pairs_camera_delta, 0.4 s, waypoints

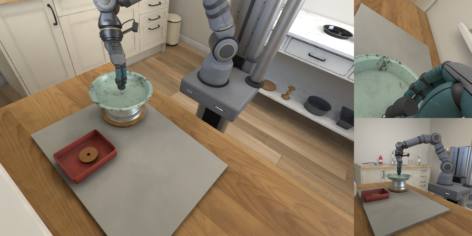R -177 -124 622, -12 67 73, 29 73 -62, 26, tips 13 17 104, 17 54 105, 3 56 106. Base. Camera 555, 12 -67 -73

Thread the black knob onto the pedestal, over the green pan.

position x=-2 y=+3 z=+6 rotation rx=+0.1 ry=+0.1 rz=+0.2 grip=-15 thumb thumb_x=+1 thumb_y=+18 thumb_z=-4 index index_x=-1 index_y=-12 index_z=-4 middle middle_x=+1 middle_y=-7 middle_z=-3 | base forward=+0 left=+0 turn_left=+0.0
